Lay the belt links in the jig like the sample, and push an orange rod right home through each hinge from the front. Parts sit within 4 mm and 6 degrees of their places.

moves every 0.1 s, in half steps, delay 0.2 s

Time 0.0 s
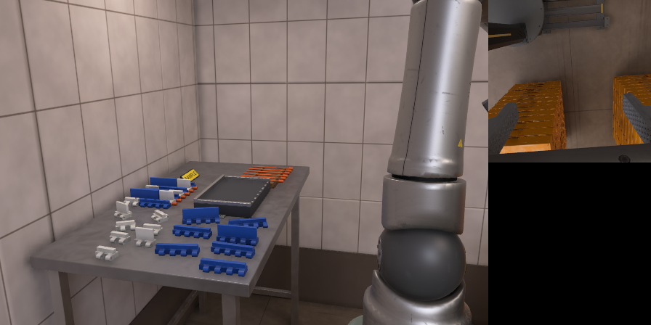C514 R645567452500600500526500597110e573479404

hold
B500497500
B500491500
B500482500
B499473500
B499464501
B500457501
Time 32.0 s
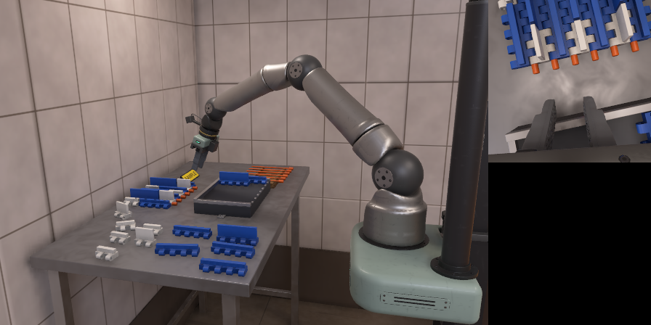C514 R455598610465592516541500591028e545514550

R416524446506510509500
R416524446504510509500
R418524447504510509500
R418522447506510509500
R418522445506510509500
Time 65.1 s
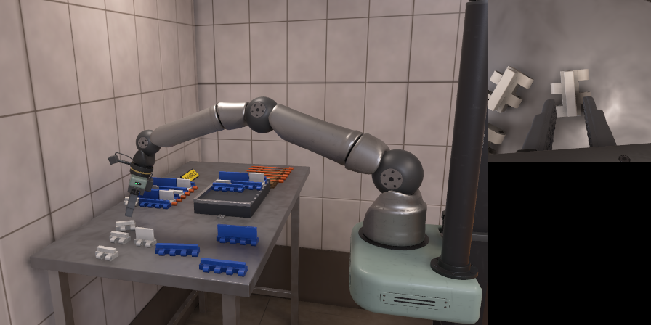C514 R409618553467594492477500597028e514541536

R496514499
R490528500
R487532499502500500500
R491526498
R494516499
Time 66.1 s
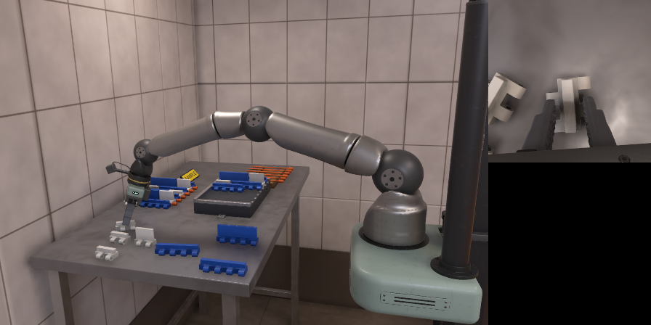C514 R407625553466594493478500597028e511547535

hold
R502496500
R504482501
R512464506
R535450519500504500500
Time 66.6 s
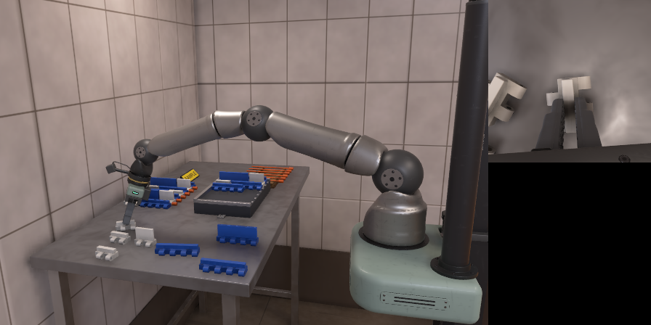C514 R407624553467594493478500598011e512546535

R559444534500508500500
R578456544500510498500
R588474545500512498500
R593484548498514500500
R594486550498514500500
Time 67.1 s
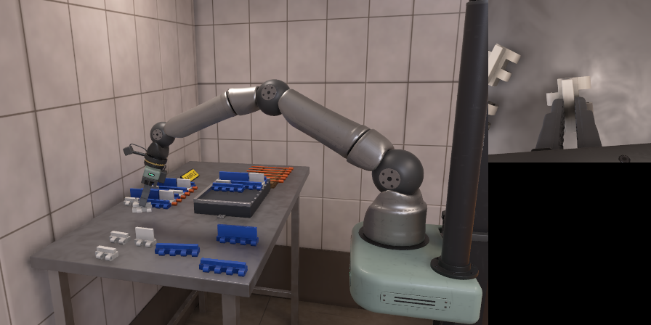C514 R422612561466594495485500599011e522530540

R591488549500512498500e567450524
R591490549500512498500
R591490549500512500500
R591488549500512500500
R593488548500512498500
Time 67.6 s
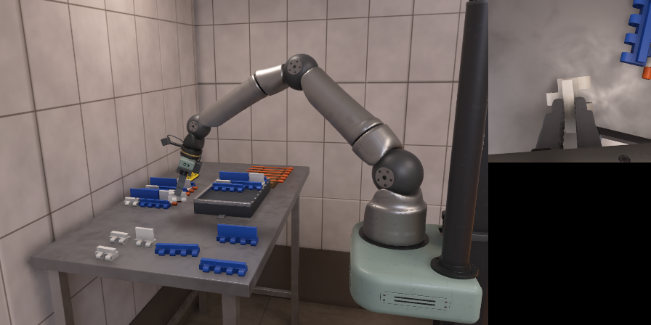C514 R448609574466594499498500600011e541513546

R594490550500514498500
R592490551500512500500
R591488549500512500500
R591488549500514500500
R591488549500514500500
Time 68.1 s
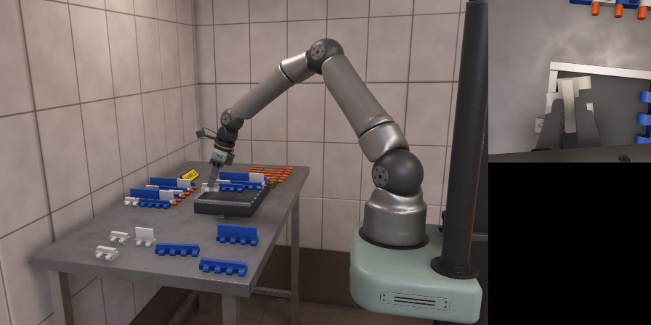C514 R474605588466594503510500600011e559503548

R593490548500512498500
R591494549500512498500
R581506549500512500500
R569518548500510500500
R539530534500508500500
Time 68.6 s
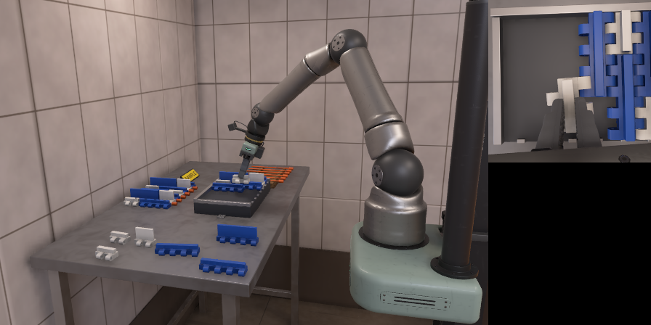C514 R499603602467594508522500597011e574497548

R512534518
R499524506
hold
hold
hold
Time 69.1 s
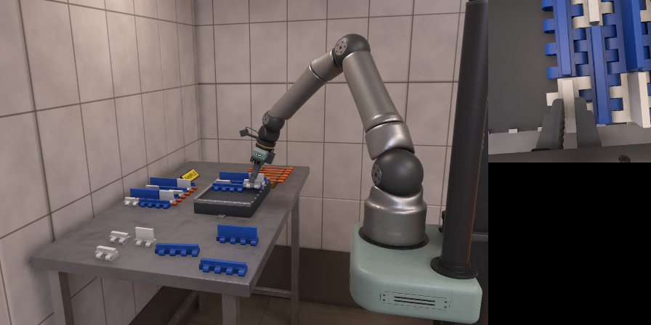C514 R506610608467594509527500596011e578500553

R500504498500502500500
R500506498502502500500
R498512500
R498516500
R500518500
R501516498
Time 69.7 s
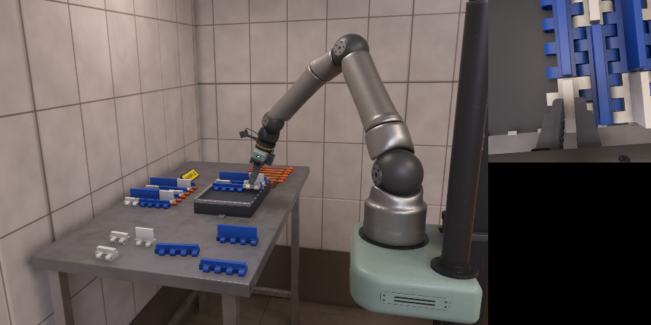C514 R506611608467594510528499596011e577501553

R500508500
hold
R500500500
hold
R500500500500500500517
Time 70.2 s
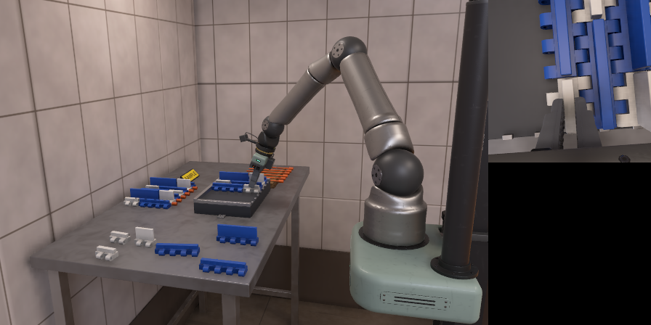C514 R506615608467594510528499596011e576502554

hold
hold
hold
R500496498
R495482495
R485468487
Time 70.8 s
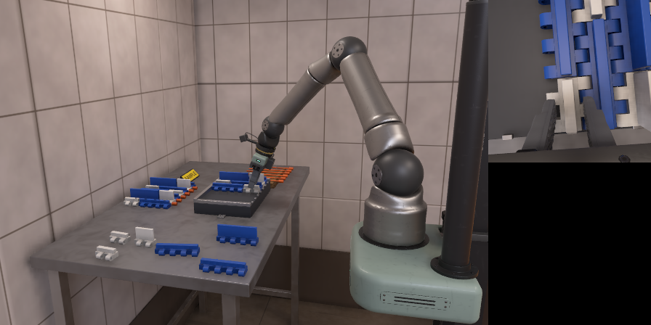C514 R506615608467594510528499596028e576502554

R459466466500502498500
R436474445
R423488434500502498500
R421502432498504499500
R418508431
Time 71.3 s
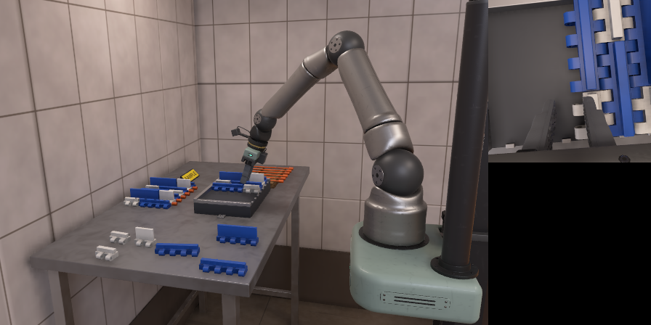C514 R497608601468594510528499596028e571498548

R418508431500502498500
R420508430500502498500
R418510431500502498500e442512472
R418508431500504498500e442516472
R418508431500504498500
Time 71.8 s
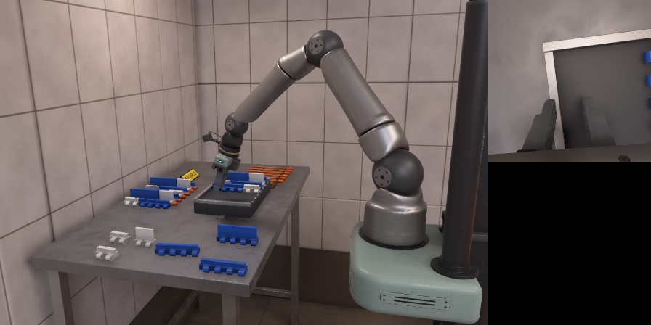C514 R475609581470595510531500595028e555499539

R420508430500502498500
R420510430500502498500
R418510431500502498500
R420508430498502499500
R421508432498502499500
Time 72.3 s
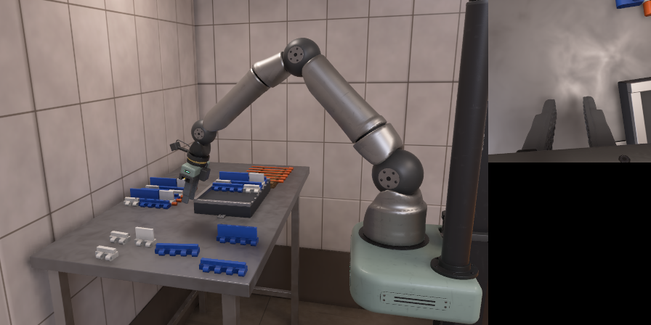C514 R452612562472596510534500594028e538504530

R418508431500504498500
R418510431
R421510432500502498500
R423510440
R424512448500502500500
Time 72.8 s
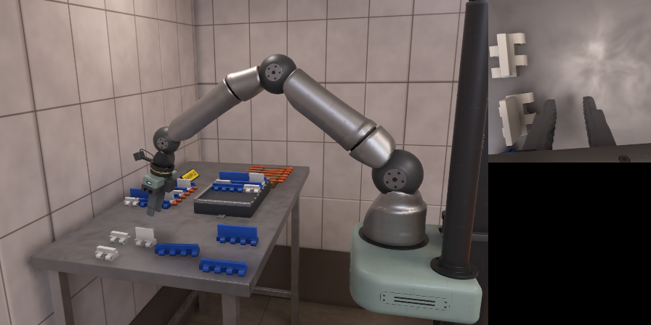C514 R429614542475596510536500593028e522514520

R440514464
R457512481
R476506495498500500500
hold
hold
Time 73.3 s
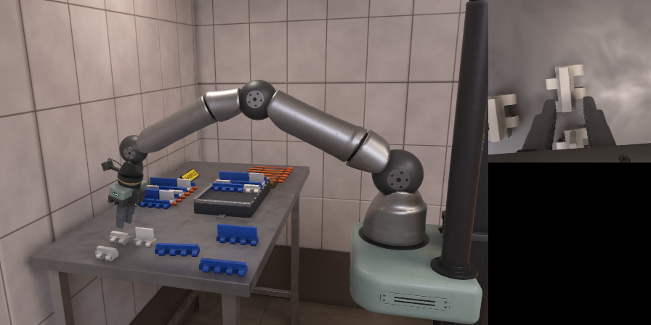C514 R411617530476597510538500593028e510529513

R500500500
R500504500
R496516501502500500500
R494528501
R492530502
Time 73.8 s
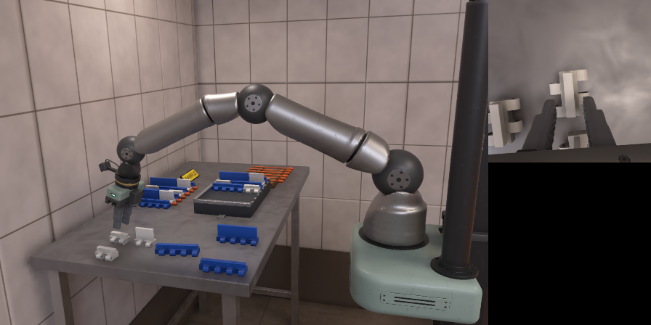C514 R411618530476597509538501593028e509531513

R493526504
R495516503
R498506500
hold
R500502500500500500472
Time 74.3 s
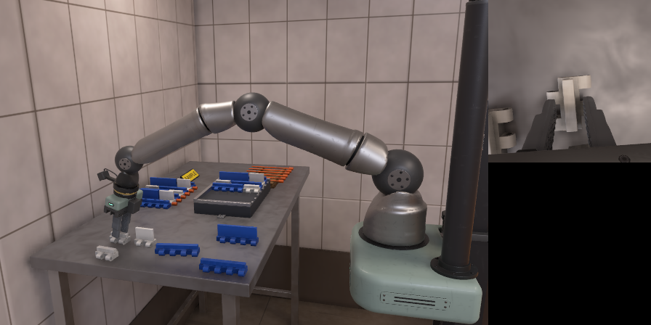C514 R409625531476597510538500593028e507536513

hold
hold
hold
R500496502
R503482503
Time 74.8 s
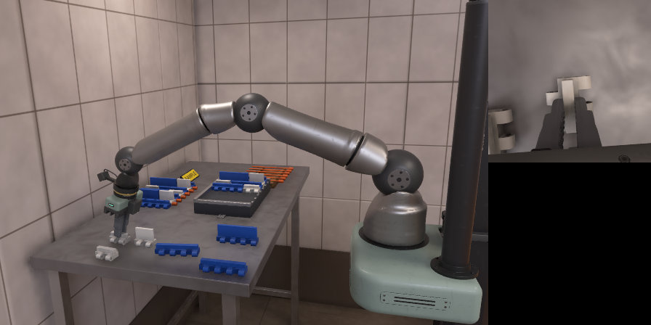C514 R409625531476597510538500593011e507536513

R508466508
R525452527
R542446548500498500500
R556458563500496500500
R561476570
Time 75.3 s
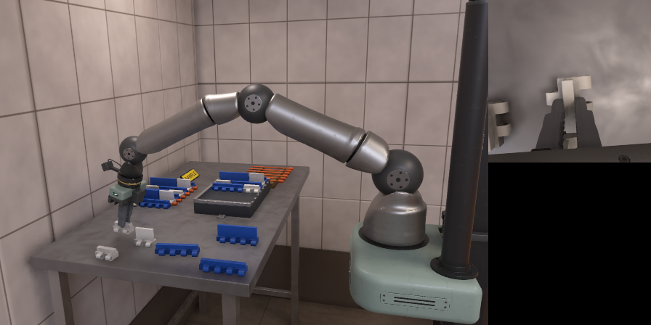C514 R413617535476597510537500593011e509531514

R565486575500498500500
R567488577500496500500
R567492575
R565492575500496498500
R565490575e548478546
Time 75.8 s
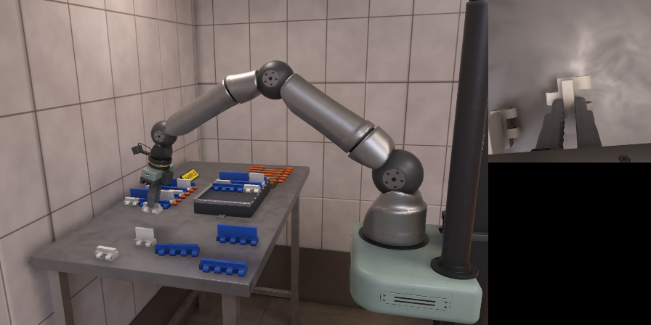C514 R430611555475596509534500594011e522517525

R567492577500498500500
R567492577500496500500
R565492575
R565490575500498500500
R567490575500496500500
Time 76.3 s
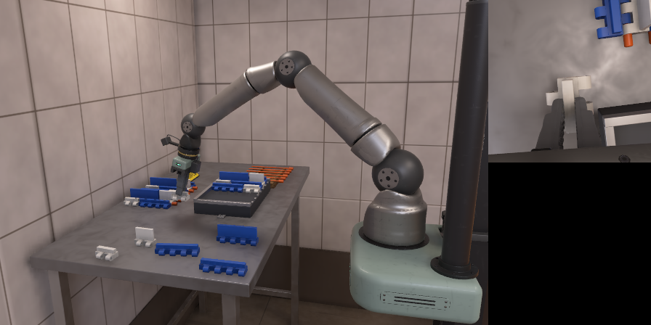C514 R449609577475597508531500595011e535511537

R567492575
R565494575500498500500
R562498572500498500500
R554506566500496500500
R539516546
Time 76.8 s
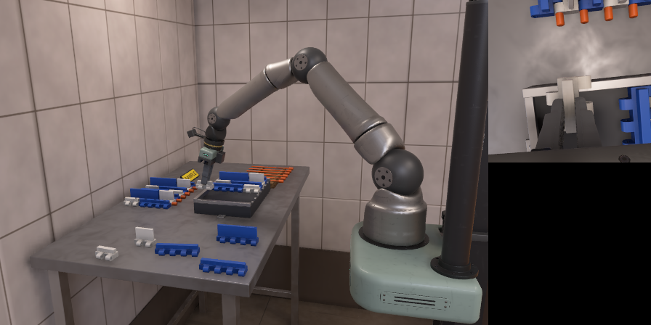C514 R467606598475597508529500596011e547509547

R524522525
R510516510
hold
hold
hold
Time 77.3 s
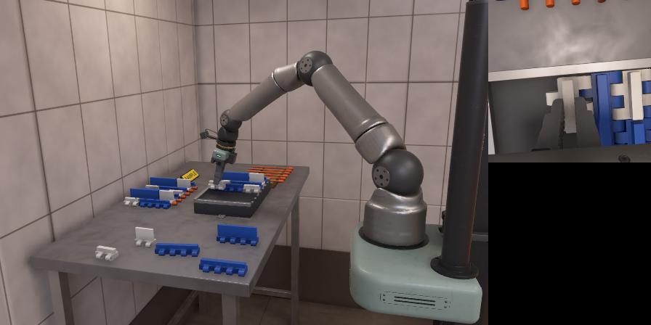C514 R475610607475597507527500596011e552511553

R500502500
R499506502
R499514502
R500518500
R500518498
R500514500
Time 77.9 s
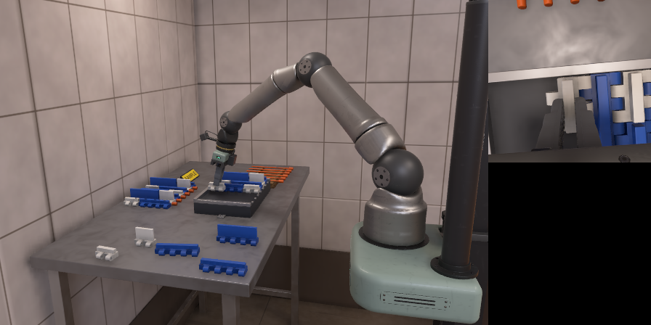C514 R475612607475597507527500596011e552512553

R500508500
R500502500
hold
hold
R500500500500498500517
hold
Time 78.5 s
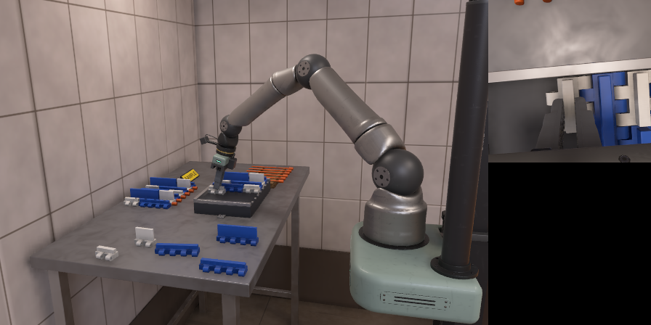C514 R475615607475597507527500596011e551513554

hold
hold
R499490496
R498474490
R492466465
R486470431500496500500
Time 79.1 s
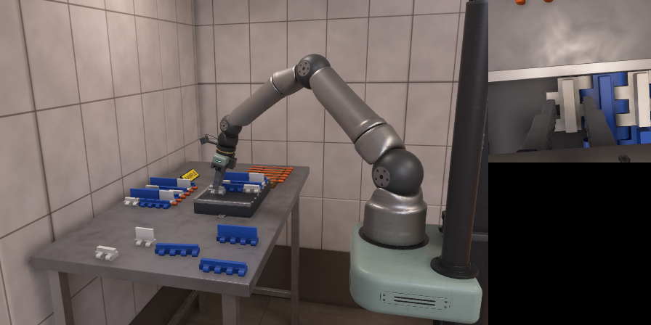C514 R475615607475597507527500596028e551513554

R483480408
R481496398500496500500
R480508396500494498500
R480510396500494498500
R480508394500494500500
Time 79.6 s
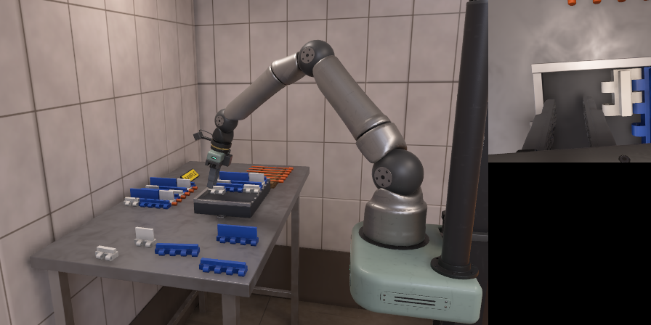C514 R471608590475596507525499597028e551503543

R480510394500494500500
R480510396500496500500e487486460
R480510396498496500500e485490460
R480510396498494500500e481490455
R480510394500494500500e479492454
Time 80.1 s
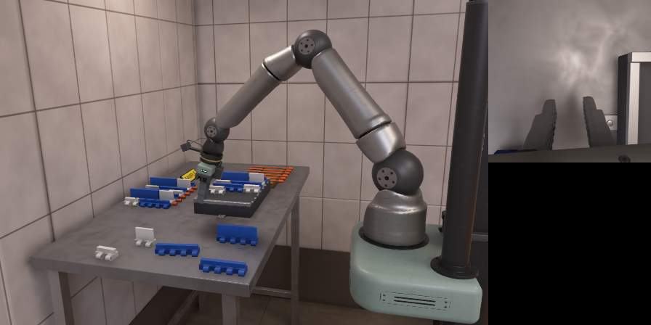C514 R465611558475597506519499598028e547498530

R480510396500494500500
R482510395500494500500
R481510398500496500500
R481512402500496498500
R484514420500496500500
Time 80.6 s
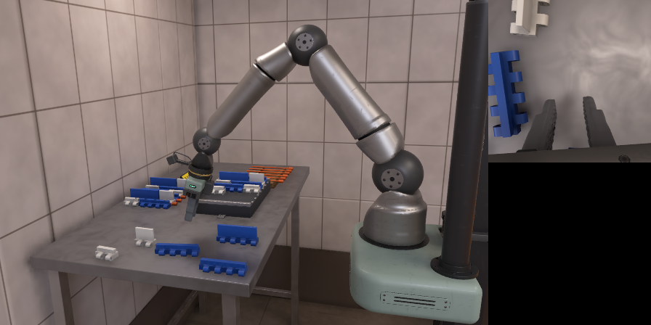C514 R460613531474597504514499599028e541496517

R489516443500496500500
R494512466
R497506486
hold
hold
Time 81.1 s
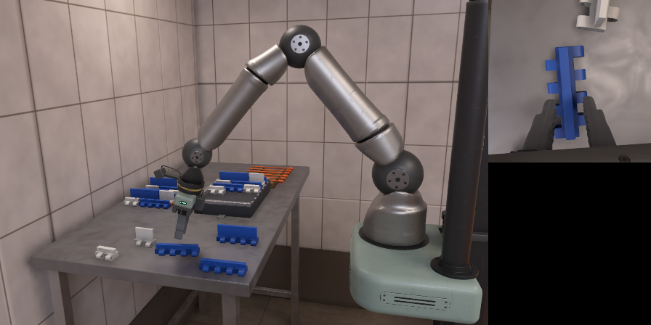C514 R456617509475597503510499599028e535497507

R497516503498500500500
R492530502
R492532502498502500500
R494526501
R497518503
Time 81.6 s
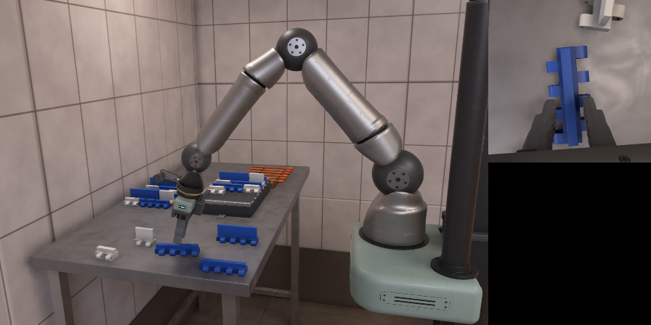C514 R455621509475597503510500599028e533499508

hold
R500502500
R500500500500500500472
hold
hold
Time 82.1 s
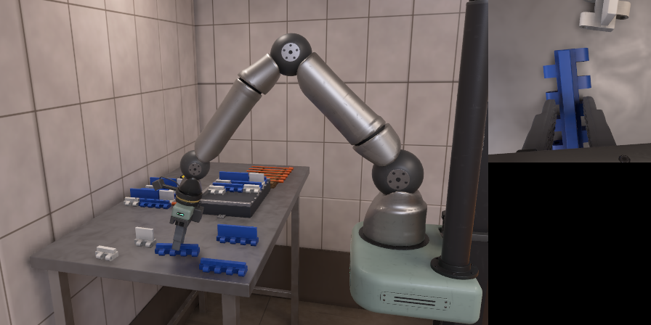C514 R454625509474597502511501599028e530501508

R500500500
R500496500
R500482502
R504464507
R514444525
